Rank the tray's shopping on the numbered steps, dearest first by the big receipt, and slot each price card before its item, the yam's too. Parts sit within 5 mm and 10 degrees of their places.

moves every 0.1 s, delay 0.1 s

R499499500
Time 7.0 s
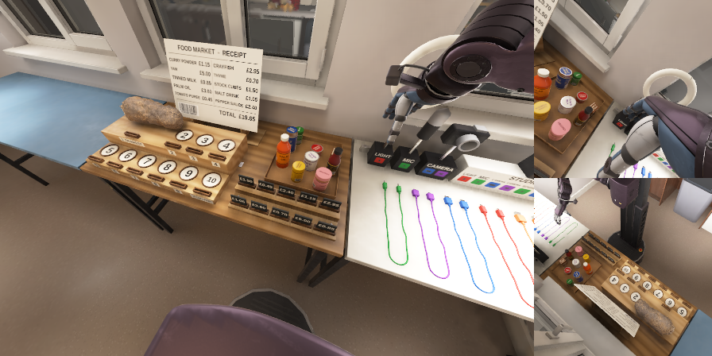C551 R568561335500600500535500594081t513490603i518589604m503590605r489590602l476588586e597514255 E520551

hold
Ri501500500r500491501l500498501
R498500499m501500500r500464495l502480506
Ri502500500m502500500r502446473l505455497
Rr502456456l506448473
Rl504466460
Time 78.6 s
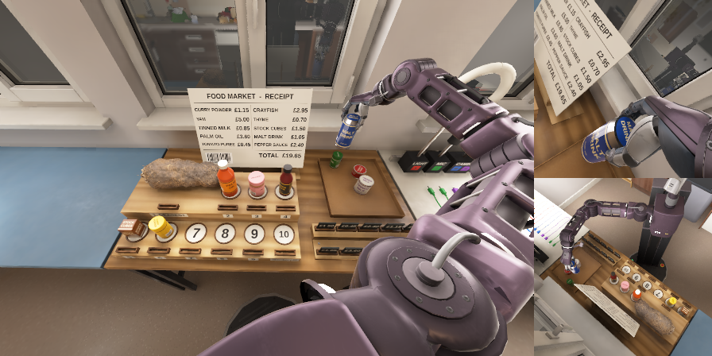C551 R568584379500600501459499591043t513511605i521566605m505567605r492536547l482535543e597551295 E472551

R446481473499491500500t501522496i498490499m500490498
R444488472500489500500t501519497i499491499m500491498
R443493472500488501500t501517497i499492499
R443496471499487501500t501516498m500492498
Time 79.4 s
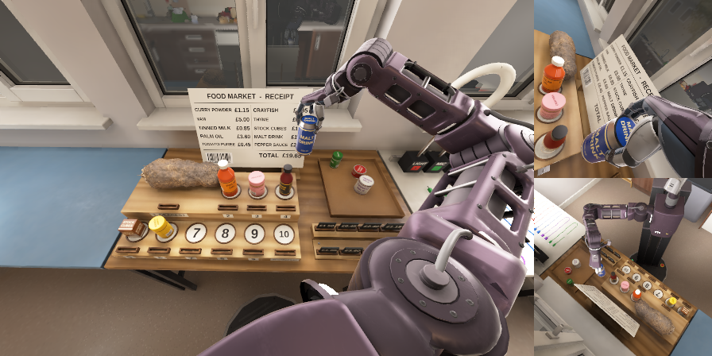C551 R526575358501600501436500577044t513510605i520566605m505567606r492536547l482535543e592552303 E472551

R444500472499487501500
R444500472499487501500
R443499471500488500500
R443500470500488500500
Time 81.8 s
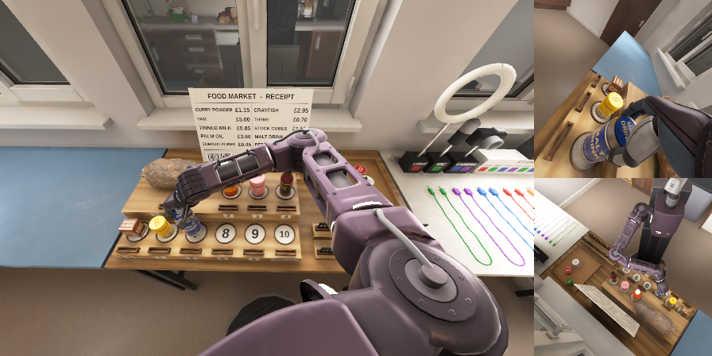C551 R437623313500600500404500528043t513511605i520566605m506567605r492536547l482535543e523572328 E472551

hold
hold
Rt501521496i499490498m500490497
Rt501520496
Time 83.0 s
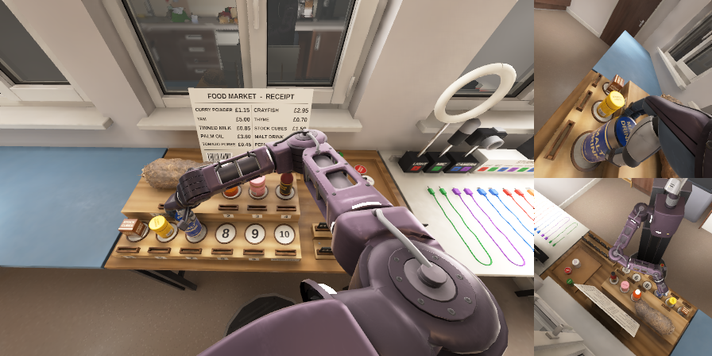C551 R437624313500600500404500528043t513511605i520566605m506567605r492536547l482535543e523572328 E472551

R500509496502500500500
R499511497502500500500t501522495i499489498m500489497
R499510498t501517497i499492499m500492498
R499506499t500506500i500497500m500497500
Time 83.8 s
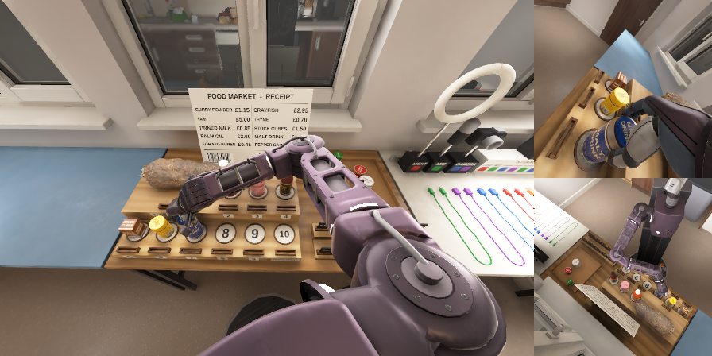C551 R437629312500600502404500528047t513508605i520567605m505568605r492536547l482535543e522575327 E472551

Rt500494500i500507500m500507500
Rt500497500r500498506l501498505
Rl500500503
Rr500500503
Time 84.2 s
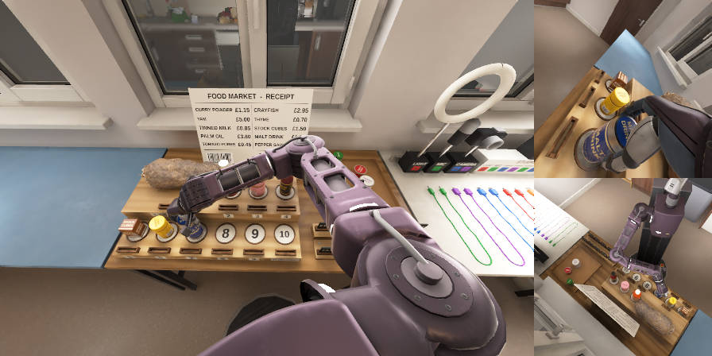C551 R437629312500600502404500528062t513502605i520576605m506577605r492535550l482534546e523575327 E472551

Rr500500502l500500501
Rr500500502l500500501
hold
Rl500500501
R499493499r500500501
R499481498
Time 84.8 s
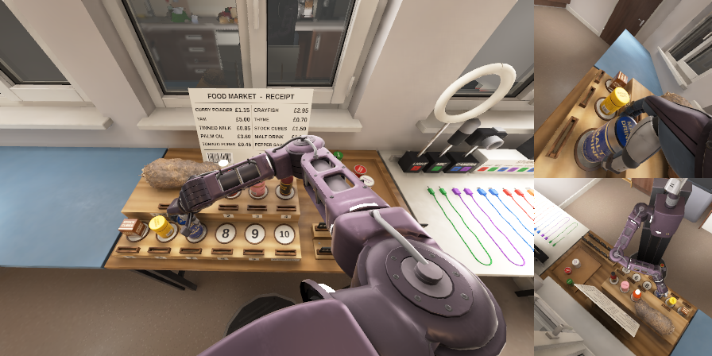C551 R437629312500600502404500528062t513502605i520576605m506577605r492534555l482534549e523575327 E472551

R499465498
R500452499l501499501e499469507
R503444501
R509443505
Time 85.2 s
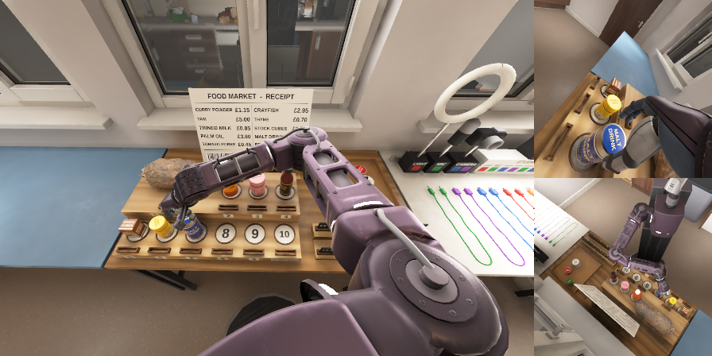C551 R437617312500600502404499528062t513502605i520576605m506577605r492534555l482533549e523568329 E472551

R521451512t500494500i500507500m500506500
R533461520500502500500
R543473526500506500500i500505500
R548483527500510500500e551488497
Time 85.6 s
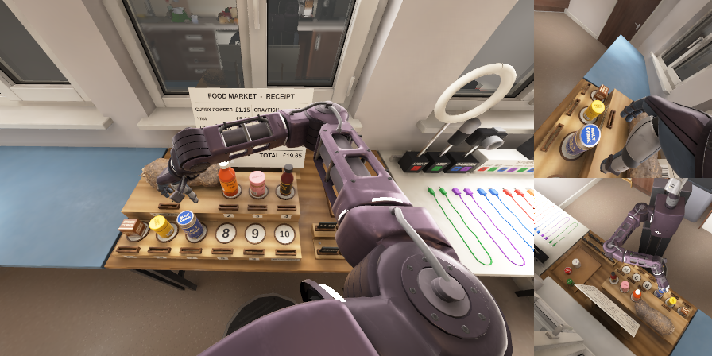C551 R445597317500600502404499529071t513498605i520581605m506581605r492534556l482533550e532556331 E472551

R551491528500514499500e553490494
R551496527500517499500
R551500526500519500500
R552503525500521500500
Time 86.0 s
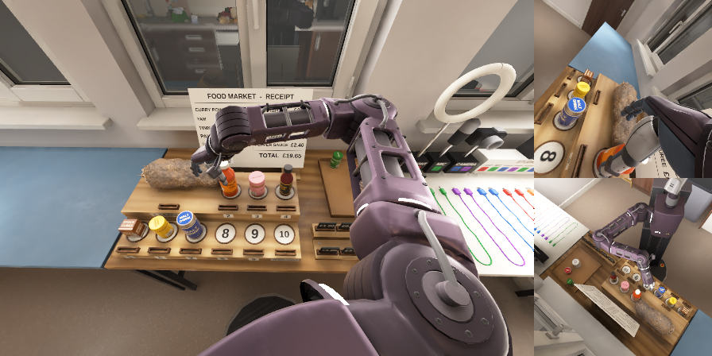C551 R464593328500600502411499545074t513496605i520582605m506582605r492534556l482533550e551553329 E472551

R552505524500521500500
R552507523500521499500
R552507522500520499500
R553507520500520500500
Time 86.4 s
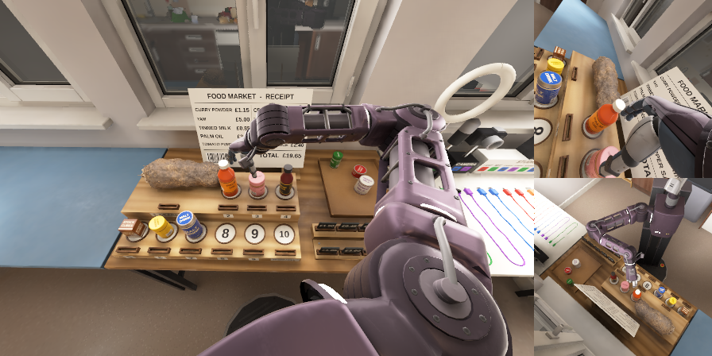C551 R485595338500600502427499568074t513496605i520582605m506582605r492534556l482533550e570554321 E472551

R554507520500521500500
R554507518500521500500
R553507518500521499500
R553507517500521500500
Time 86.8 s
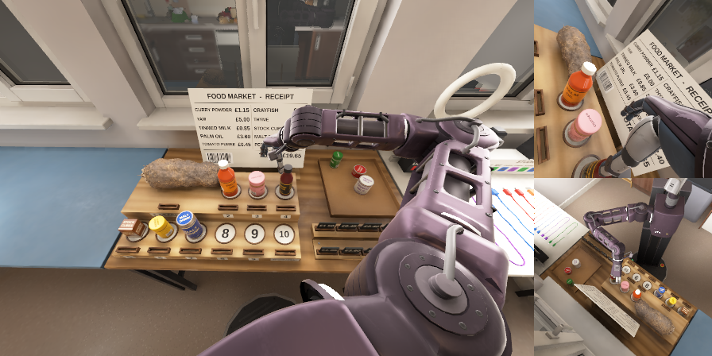C551 R506598347500600501449499586074t513496605i520582605m506582605r492534556l482533550e584555311 E472551

R554507516500521500500
R555507515500521500500
R555507513500520499500
R555507513500520499500
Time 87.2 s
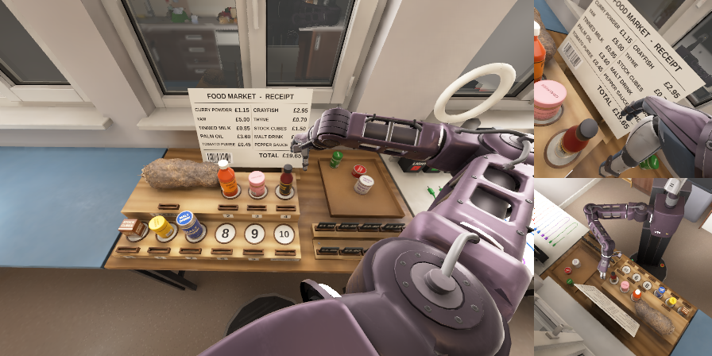C551 R528601353500600501475499597074t513496605i520582605m506582605r492534556l482533550e595554299 E472551

R555507512500521500500
R556507511500521500500
R557508509500521500500e511499479
R557509508500521500500e510500482
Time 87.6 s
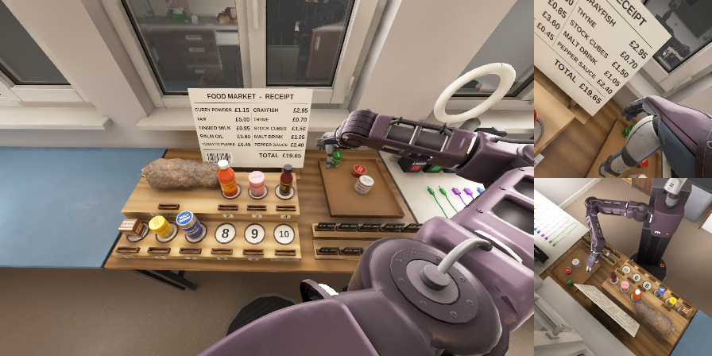C551 R550604358500600500503500600074t513496605i520582605m506582605r492534556l482533550e601552290 E472551

R557512508500521499500e508501485
R556514507500519499500
R555518506500516499500
R554521504500513500500
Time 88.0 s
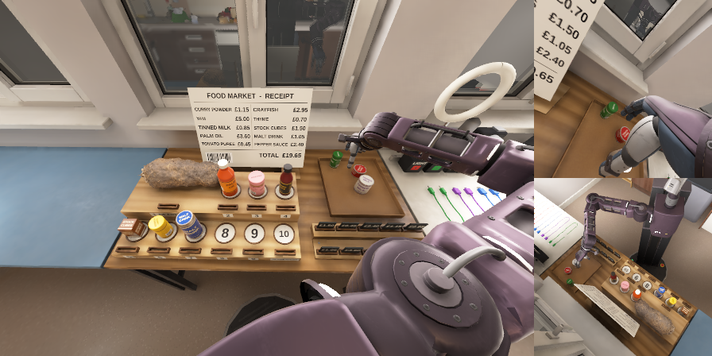C551 R573608361500600500531500595074t513496605i520582605m506582605r492534556l482533550e603551283 E472551

R551527503500509500500
R547534502501505500500
R537539501501502499500
R524541501
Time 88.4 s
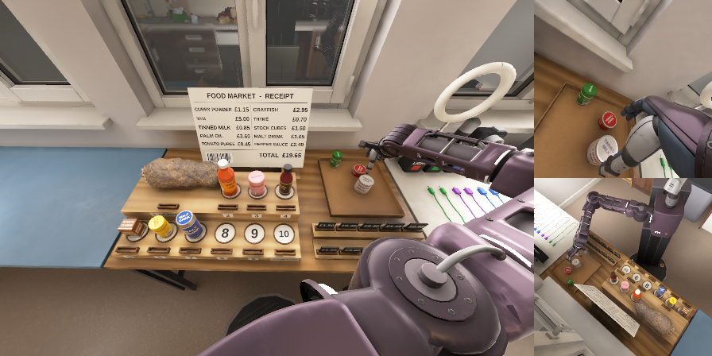C551 R594619363499600500543501590074t513496605i520582605m506582605r492534556l482533550e604551281 E472551

R512537500
R504529500
R500518500
hold
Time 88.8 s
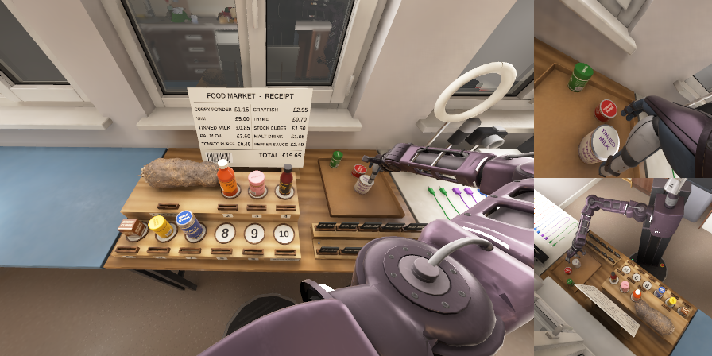C551 R601633363500600500544500590074t513496605i520582605m506582605r492534556l482533550e602553285 E472551

R499501499
hold
hold
hold
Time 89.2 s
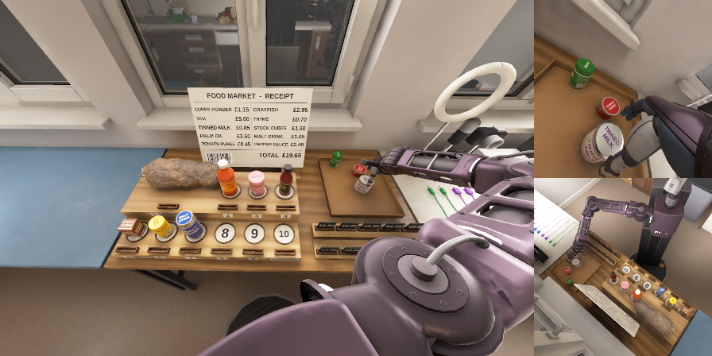C551 R601635363500600500544500590074t513496605i520582605m506582605r492534556l482533550e602553287 E472551

hold
R498500501
hold
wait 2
R498507500
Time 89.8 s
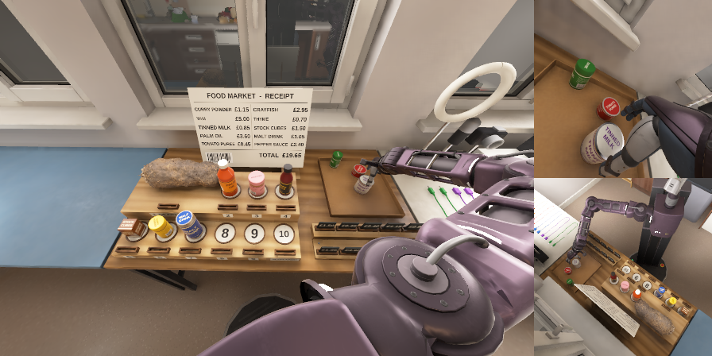C551 R601635363500600500544500590074t513496605i520582605m506582605r492534556l482533550e602553287 E472551

R498515500t500506500i500494500m500494500
R498520500t500512500i500488500m500488500
R499520500i500489500m500488500
R499517500t500510500i500491500m500490500
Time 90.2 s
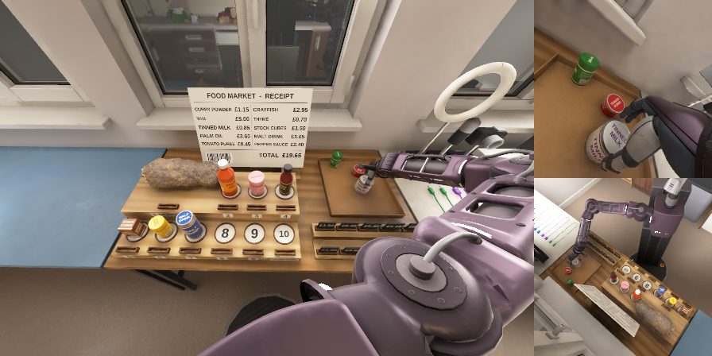C551 R600641364500600500544500590058t513504605i520574605m506575605r492534556l482533550e601555289 E472551

R499513499t500505500i500499500m500498500r500500499
R500507499t501516499i499495500m500495499r500500498l500500498
Rt501526496i499490499m499490497r500500497
Rt501526496i499488499m499488497
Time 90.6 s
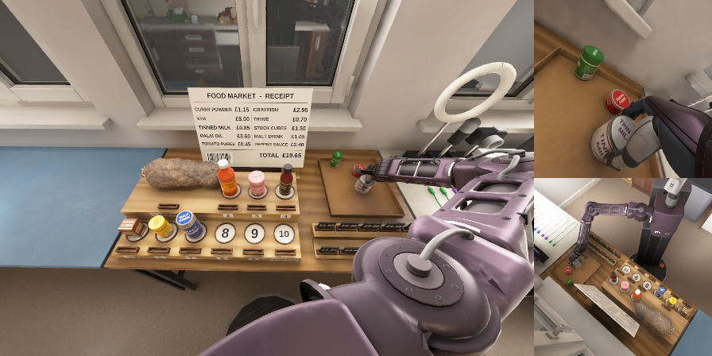C551 R601646364500600500544500590052t513507605i520571605m506572605r492534554l482533549e599557292 E472551

Rt501528495i499485498m500485497r500500498l501500498
Rm500484497r500500498
Rr500500498l501500498
Rt501529494m500485497r500500498l500500498
R499494500
R499483500r500500498l500500498
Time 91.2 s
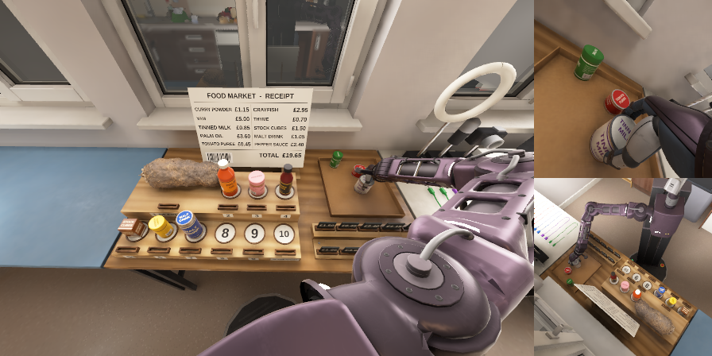C551 R601646364500600500544500590050t513507605i520570605m505571605r492533551l483533546e599557292 E472551

R499467500
R499453499500501500500
R499444499r500501498l500501499
R498439499
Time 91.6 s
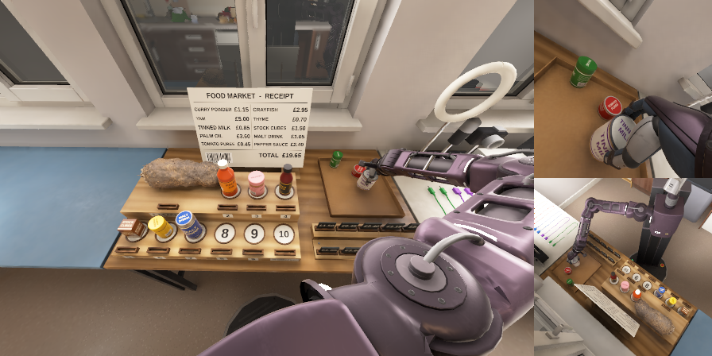C551 R600635363500600500544500590050t513508605i520570605m506571605r492533549l482533544e602553287 E472551

R498439500e509495478
R498439500e507499482
R492441500t501528495r499501499l500501499e504500487
R482445499
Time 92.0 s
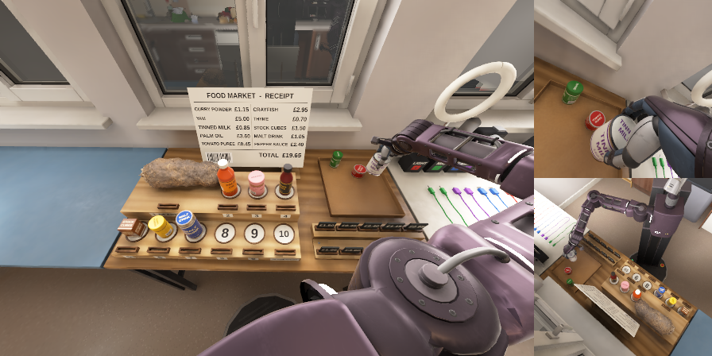C551 R600611364500600500544500590050t513508605i520570605m506571605r492534548l482534543e605550278 E472551

R468452498500498500500
R456461497500496500500t501526496i498487499m499486498r500501500
R448472496500492500500i498488499m499487498
R443480495500487500500t502525496r500501500
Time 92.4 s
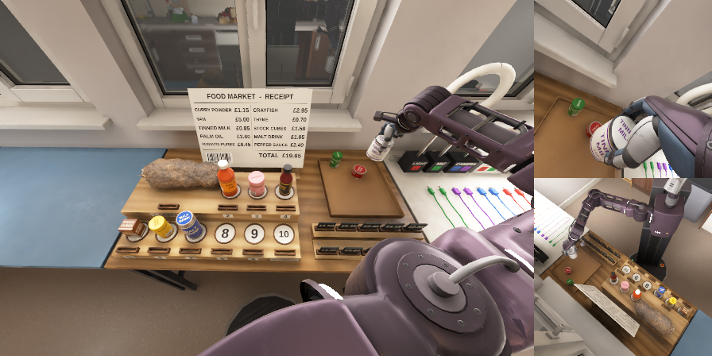C551 R590593363500600500542500591051t512507605i520570605m506571605r491535547l482535543e605550278 E472551

R442487494500483500500t502528495i499487498m500486497
R443491492499481500500m500485497
R444494490499480500500i499486499
R445496489500479501500
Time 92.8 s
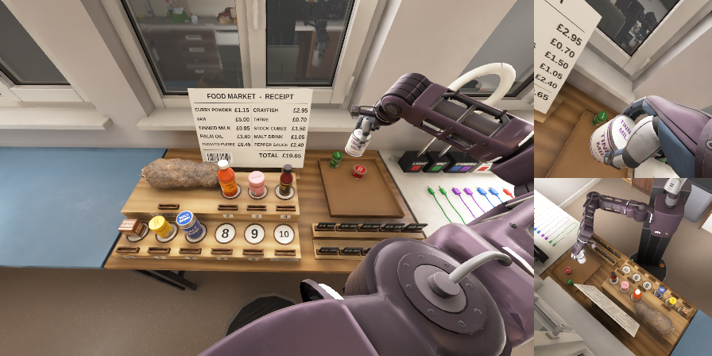C551 R568587361500600500523500597050t513507605i520570605m505571605r491536547l482535543e603550283 E472551

R445498488500479501500t502529495
R445499486500479500500
R445500485500479500500
R446500484500479500500
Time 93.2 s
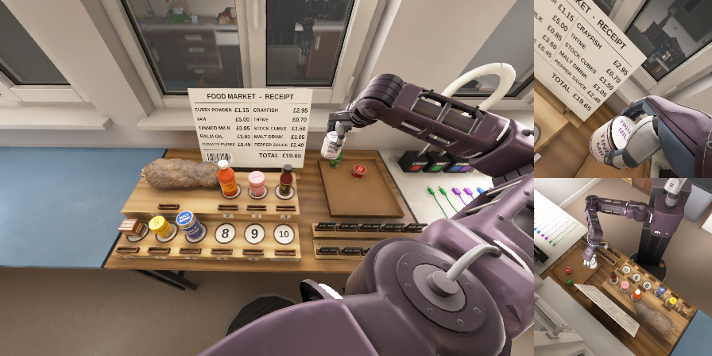C551 R547586356500600500494500600050t513507605i520570606m505571605r491536547l482535543e600551290 E472551

R447500482500479501500
R448500481500479501500
R448500479500480500500
R448500479499480500500
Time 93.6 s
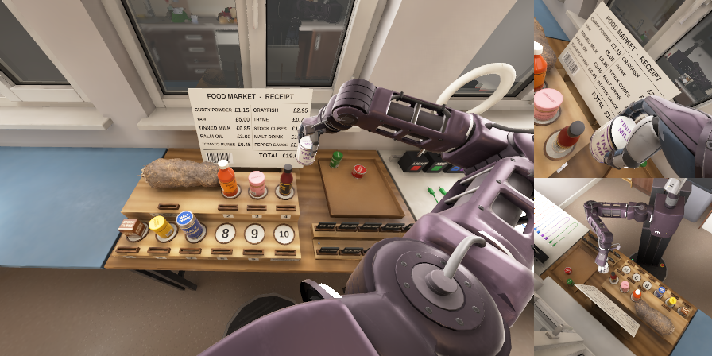C551 R526586349500600500466500594050t513507605i520570606m505571605r491536547l482535543e595552299 E472551

R448500477499479500500
R450500476500479500500
R450500474500479500500
R450501473500480501500e472496525
